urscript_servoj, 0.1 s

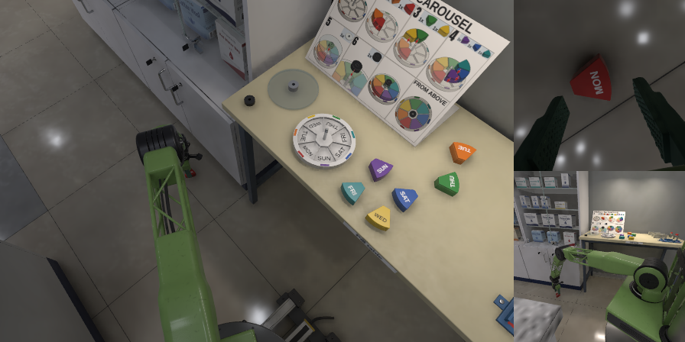R joints 1 91 61 0 27 90, 1001 -8 67, 0 0 -100, -100 1 0, 66. Torso joints 380. Base. Camera 146 -162 1596, 43 -10 -90, -30 -95 -3
servoj([0.0091, 1.5959, 1.0688, 0.0042, 0.4768, 1.5661])
rq_move(93)
set_torso([0.380])
set_base([0.000, 0.000, 0.0000])

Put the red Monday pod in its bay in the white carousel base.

servoj([0.0089, 1.5962, 1.0651, 0.0054, 0.4813, 1.5654])
set_base([0.000, 0.000, -0.0002])
